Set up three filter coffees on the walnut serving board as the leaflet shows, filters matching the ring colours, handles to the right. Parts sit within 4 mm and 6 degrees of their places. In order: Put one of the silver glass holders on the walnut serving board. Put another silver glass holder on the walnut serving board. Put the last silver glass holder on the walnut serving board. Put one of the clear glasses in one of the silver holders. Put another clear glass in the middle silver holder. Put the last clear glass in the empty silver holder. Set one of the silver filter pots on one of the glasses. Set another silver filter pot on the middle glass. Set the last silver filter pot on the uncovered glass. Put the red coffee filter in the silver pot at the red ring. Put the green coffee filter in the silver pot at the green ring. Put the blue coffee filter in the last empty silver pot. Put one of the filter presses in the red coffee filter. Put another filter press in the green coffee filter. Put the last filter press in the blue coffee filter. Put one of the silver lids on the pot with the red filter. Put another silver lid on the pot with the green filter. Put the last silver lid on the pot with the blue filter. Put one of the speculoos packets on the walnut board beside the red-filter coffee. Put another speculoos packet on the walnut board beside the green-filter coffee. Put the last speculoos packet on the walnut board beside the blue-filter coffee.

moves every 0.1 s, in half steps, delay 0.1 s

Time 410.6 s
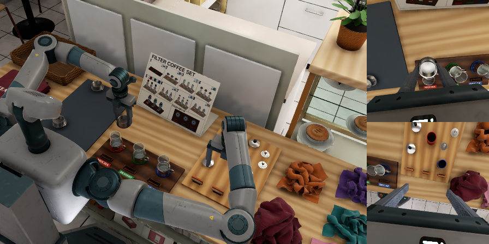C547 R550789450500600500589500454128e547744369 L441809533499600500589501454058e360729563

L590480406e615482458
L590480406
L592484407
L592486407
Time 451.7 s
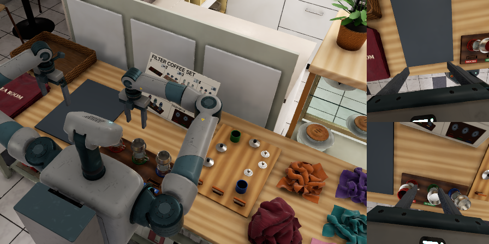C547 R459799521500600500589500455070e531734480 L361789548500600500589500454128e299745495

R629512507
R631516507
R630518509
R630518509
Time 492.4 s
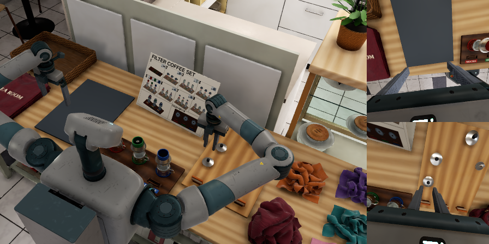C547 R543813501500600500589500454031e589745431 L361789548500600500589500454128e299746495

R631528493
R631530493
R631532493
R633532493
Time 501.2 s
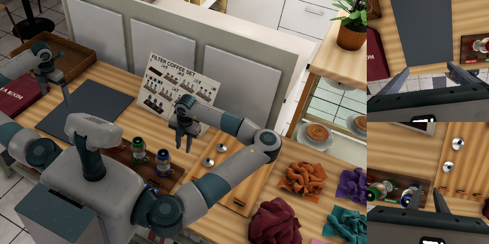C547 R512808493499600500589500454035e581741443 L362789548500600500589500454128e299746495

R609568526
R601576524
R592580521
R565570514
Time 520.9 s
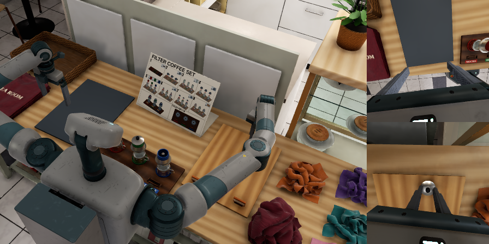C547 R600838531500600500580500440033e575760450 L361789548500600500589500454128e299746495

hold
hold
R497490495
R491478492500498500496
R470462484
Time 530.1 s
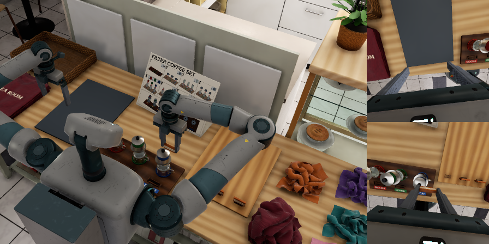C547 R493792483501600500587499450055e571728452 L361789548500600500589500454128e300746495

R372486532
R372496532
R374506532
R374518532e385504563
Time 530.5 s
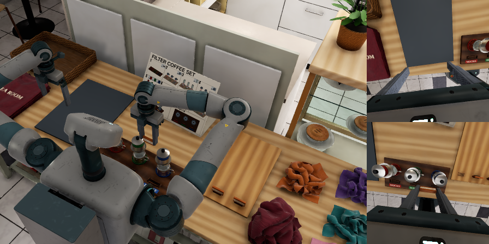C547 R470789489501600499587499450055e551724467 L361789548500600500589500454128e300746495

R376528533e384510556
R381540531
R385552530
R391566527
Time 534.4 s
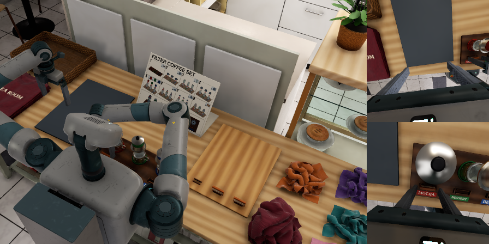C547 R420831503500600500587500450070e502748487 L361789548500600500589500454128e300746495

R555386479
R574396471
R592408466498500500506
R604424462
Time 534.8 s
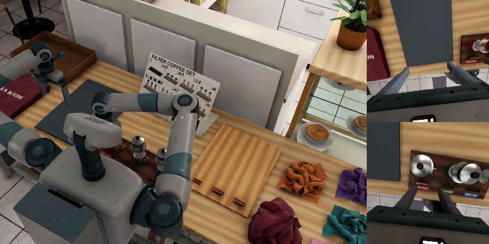C547 R429811500500600501587501450070e512736485 L361789548500600500589500454128e300746495

R613438459e606458462
R619450458
R622460457
R624470455
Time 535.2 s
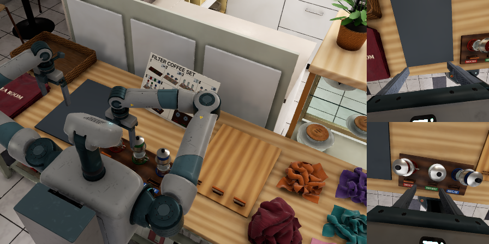C547 R448799494500600501587501450076e532728478 L361789548500600500589500454128e300746495

R626478454
R628486454
R628492454498502500500e614504421
R630500454e611508412
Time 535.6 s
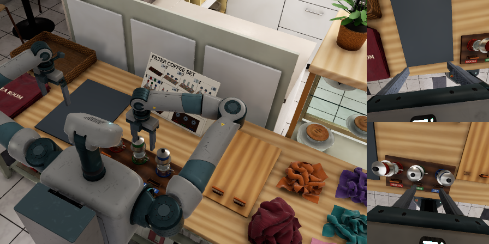C547 R470795487500600501587501450076e553726466 L361789548500600500589500454128e300746495

R628504454
R628510454
R626516454
R626522456
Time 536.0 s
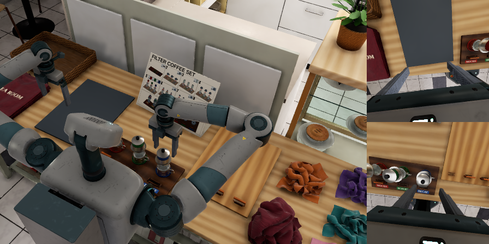C547 R493795479499600500586501449076e573729449 L361789548500600500589500454128e299746495

R624526455e582532385
R624534455e575534379
R622540457e564540379
R618548456e556546380
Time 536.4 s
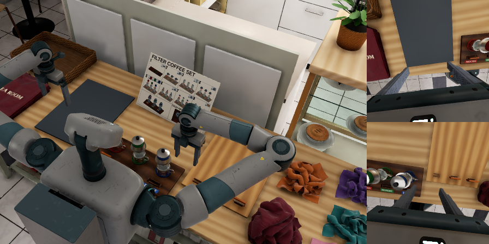C547 R515800471499600500586501449076e589735428 L361789548500600500589500454128e299746495

R613556459e545544384
R606568462
R600578465
R585590469
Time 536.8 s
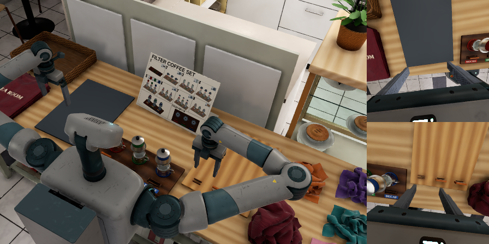C547 R536810465499600500586501449076e598743406 L361789548500600500589500454128e299746495

R565596475
R540586483
R520564491
R507534495
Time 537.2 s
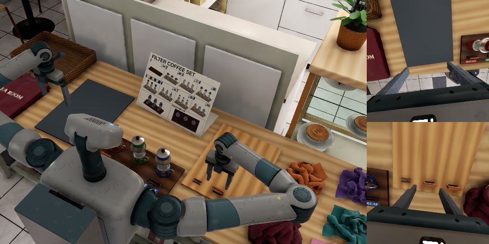C547 R548827460499600500586501449076e601753394 L361789548500600500589500454128e299746495

R502512498
hold
hold
R500512498
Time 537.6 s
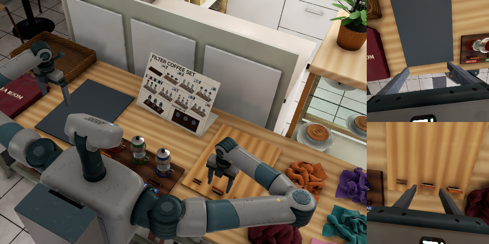C547 R549831460500600500586500449076e601755393 L361789548500600500589500454128e300746495

R500526498
R500534498e499510504
R500534498
R500526498
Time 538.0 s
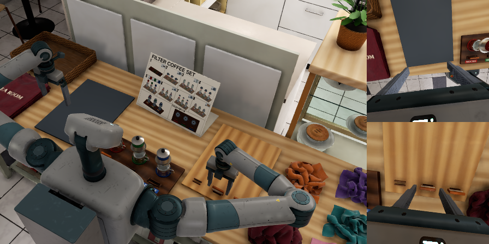C547 R550836460500600500586500449076e601756393 L361789548500600500589500454128e300746495

R498516498
R500506498
hold
hold
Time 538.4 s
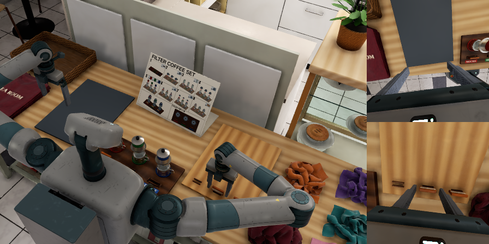C547 R549839460500600500586500449076e601758393 L361789548500600500589500454128e299746495

R500500498500500500477
hold
hold
R500498498
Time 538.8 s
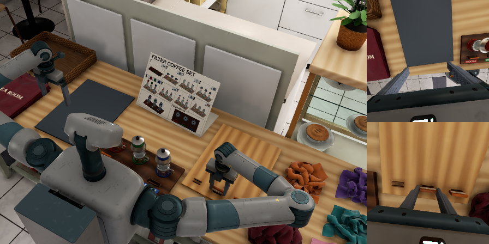C547 R549839460500600500586500449055e601758394 L361789548500600500589500454128e299746495

R500496498
R500482498502500500497
R498462498
R492430501
R479406504
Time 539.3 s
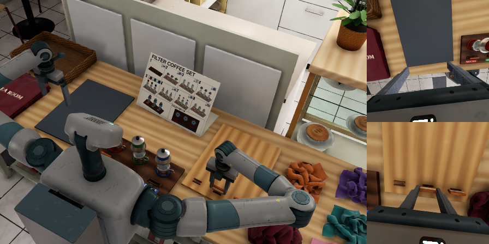C547 R549835460500600500586501449055e601757393 L361789548500600500589500454128e299746495

R457396511
R436398515e488446567 Le504500503
R418410518
R407420522498500500500
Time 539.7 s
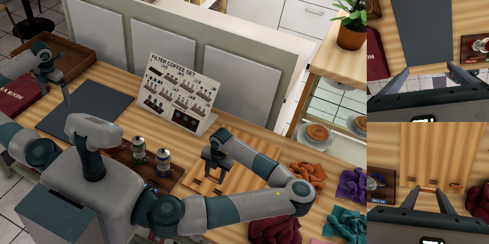C547 R541817462500600501586501449055e600749398 L361789548500600500589500454128e299746495

R398432524
R394440526e454454618
R388450527e446452618
R385456528
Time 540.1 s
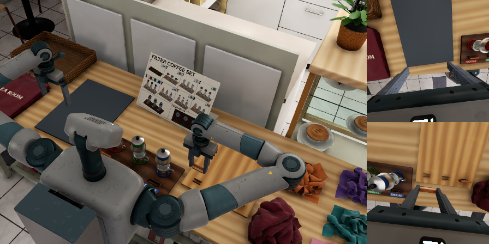C547 R523805467501600500586500449055e595740418 L361789548500600500589500454128e299746495

R383464528
R381470527
R379478527
R379486529e408476607
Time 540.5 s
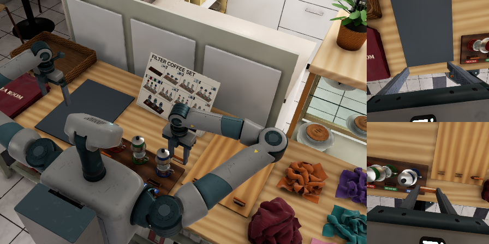C547 R502799472501600500586499449055e582733439 L361789548500600500589500454128e300746495

R379496529e402482602
R379504529e399490596
R381516529e397502589
R383526528
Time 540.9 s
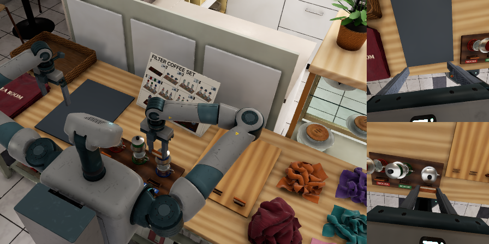C547 R480798478501600500586499449055e565729458 L361789548500600500589500454128e299746495

R390542527
R394558524
R407576522
R422590518
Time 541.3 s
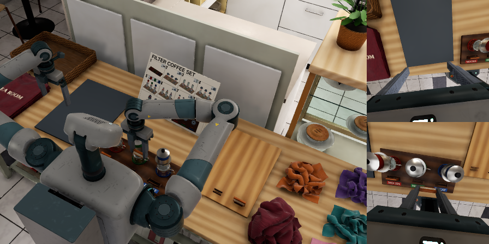C547 R460807483501600499586499449055e546732472 L361789548500600500589500454128e300746495

R443602512
R462606507
R481590503
R492566501
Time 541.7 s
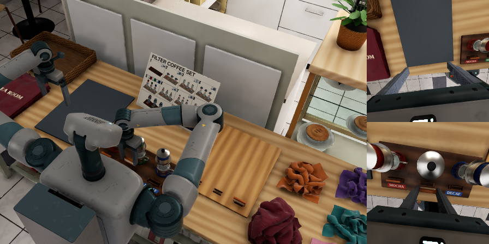C547 R449825486500600499586499449055e534744479 L361789548500600500589500454128e300746495

R498536500502498500500
hold
R500502498
hold
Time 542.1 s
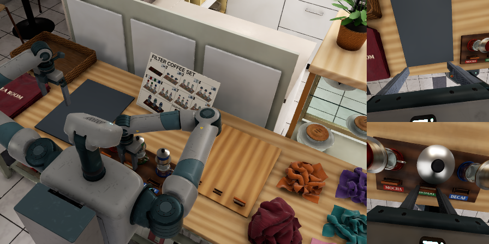C547 R449831486500600500587500450055e532751480 L361789548500600500589500454128e300746495

hold
R501506496
R501516496
R501520496
R500518498e496506501
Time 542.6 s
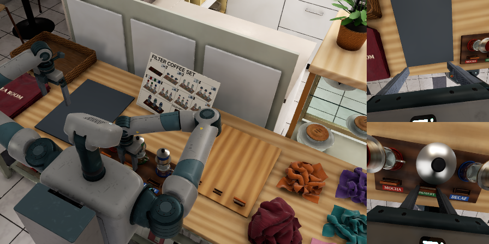C547 R449833486500600500587500450055e532751480 L361789548500600500589500454128e300746495

R500510498
R502506498
hold
hold
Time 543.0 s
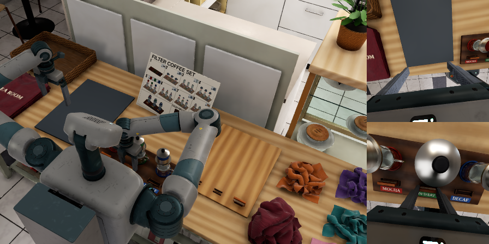C547 R449836486500600500587500450055e532752480 L361789548500600500589500454128e300746495

R500500498
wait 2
R500502498
R500506498
R500506498
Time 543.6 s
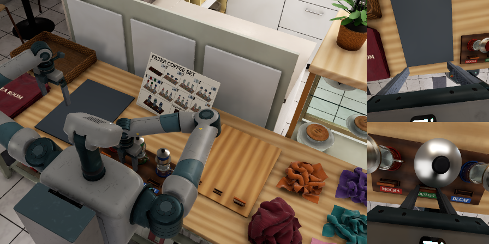C547 R449836486500600500587500450055e532753480 L361789548500600500589500454128e300746495

R500504498500502500515
hold
hold
hold
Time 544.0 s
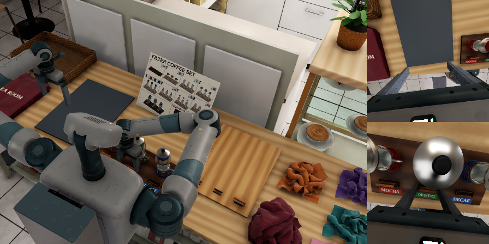C547 R449837486500600500586500449070e532753480 L361789548500600500589500454128e300746495

R500496498
R501482496
R503460496
R507428495
R513402494
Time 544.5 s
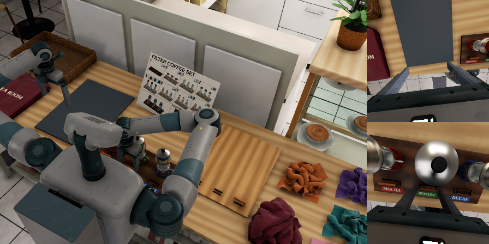C547 R449833486500600500586500449070e532752480 L361789548500600500589500454128e300746495

R530388489
R550388481
R574400473
R592416466500500500506
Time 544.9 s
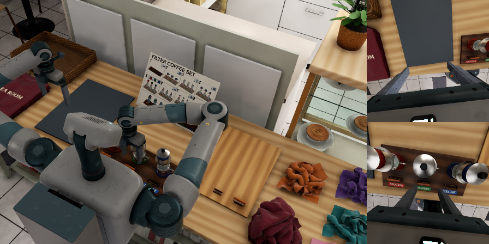C547 R455814484500600500586500449070e538740477 L361789548500600500589500454128e300746495

R606438462
R615454460e607476426
R621470459e613484415
R623480459e612494406
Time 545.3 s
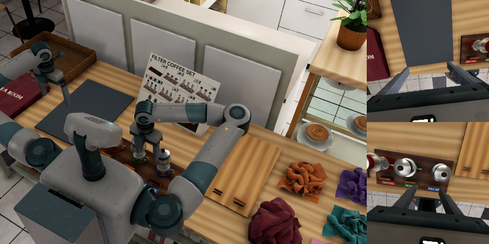C547 R474803478500600501586501449076e555732466 L361789548500600500589500454128e300746495

R624490457e609504400
R624498457e602514394
R624506457e597522387
R625512458e591522378
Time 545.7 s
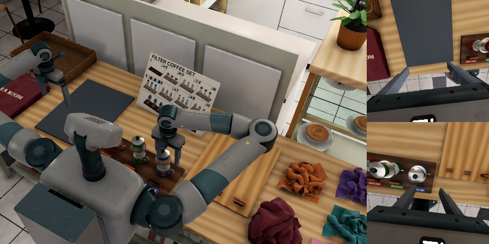C547 R496801471499600501586501449076e575732448 L361789548500600500589500454128e299746495

R625516458
R624520457
R622524457
R620528456
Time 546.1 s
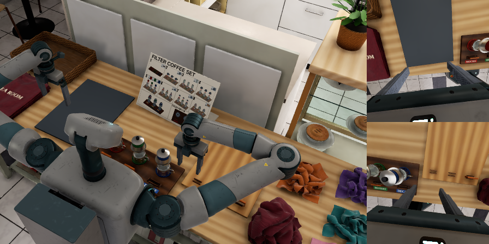C547 R518805464499600500586501449076e591737425 L361789548500600500589500454128e299746495

R621532459e545532364
R619536458500502500500e532526366
R619540460
R617542460
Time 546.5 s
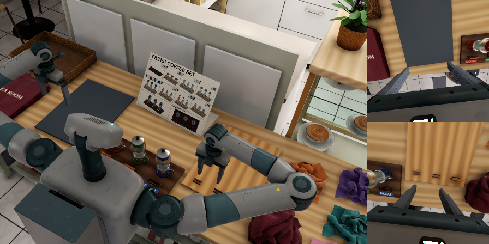C547 R540811457499600500586501449076e600743400 L361789548500600500589500454128e299746495

R615548460
R611554461
R606562464
R595566468
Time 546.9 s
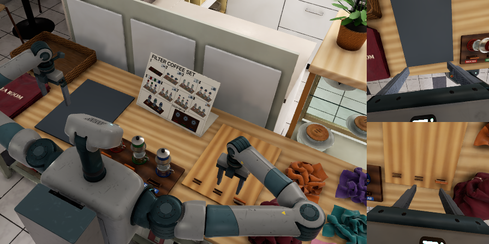C547 R560820450499600500586501449076e602749378 L361789548500600500589500454128e300746495

R569562476
R541548485
R518528493
hold
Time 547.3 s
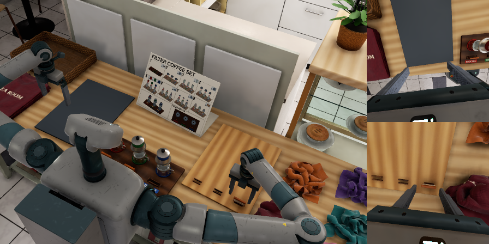C547 R572830447499600500586501449076e601753367 L362789547500600500589500454128e300746495

R500502498500500498500
hold
hold
R498512498e501496506
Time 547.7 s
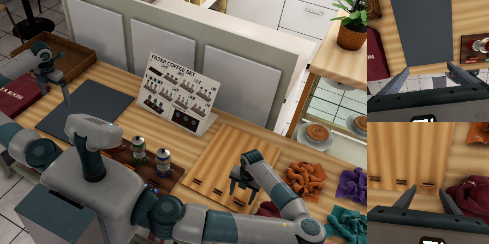C547 R572831447500600500586500449076e601753367 L361789548500600500589500454128e300746495

R500524498500498500500
R500534498
R500534498
R498526498
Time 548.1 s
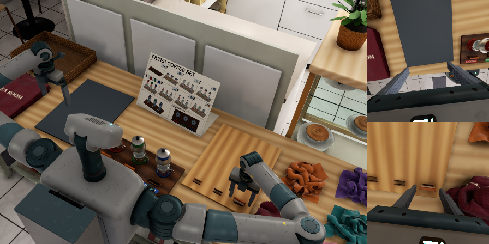C547 R572836447500600500586500449076e601754368 L361789548500600500589500454128e300746495

R500514498
R500506498
hold
hold
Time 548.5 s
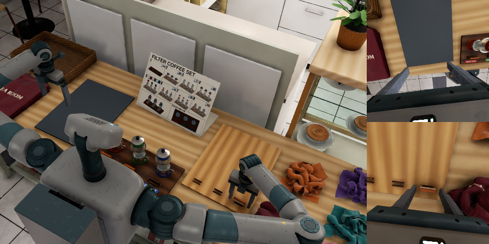C547 R572839447500600500586500449076e601755368 L361789548500600500589500454128e300746495

R500498498500500500477
hold
hold
hold
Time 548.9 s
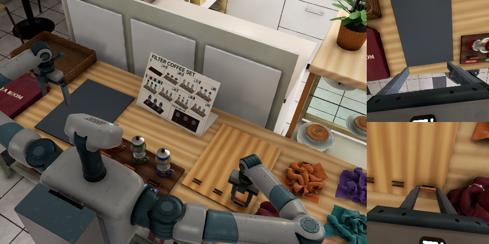C547 R572839446500600500586500449055e601755368 L361789548500600500589500454128e300746495

R498496500
R498482500500500500497
R494466501
R462456507
R424456517
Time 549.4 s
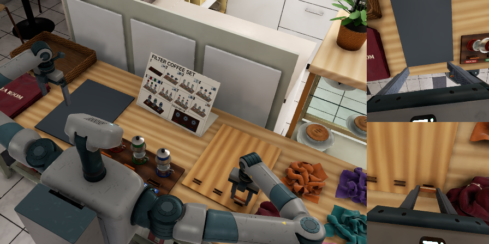C547 R571835447500600500586500449055e601754368 L362789548500600500589500454128e300746495

R392464523
R377474529e501494606
R373482530
R371486530
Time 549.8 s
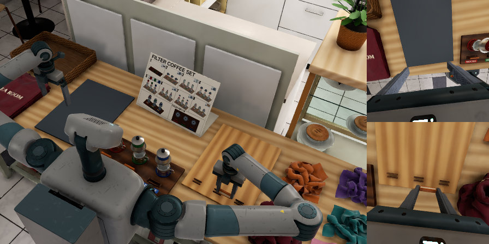C547 R553829451500600500586500449055e602753380 L361789548500600500589500454128e300746495

R369490529
R369492527e472504643
R369494527e459502651
R371494530
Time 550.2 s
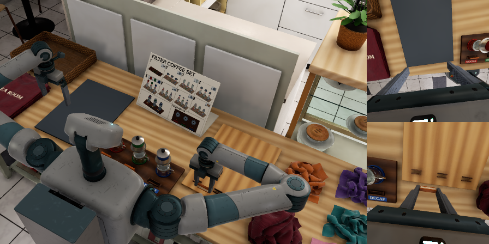C547 R529828457500600500586499449055e599754405 L361789548500600500589500454128e300746495

R371496530
R371498530
R369502527
R371504528e403514635
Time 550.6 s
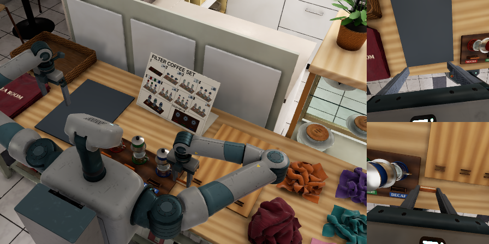C547 R506827463501600500586499449055e588755433 L361789548500600500589500454128e300746495

R373508528e394514625
R382512525e397516608
R407518520
R439518511
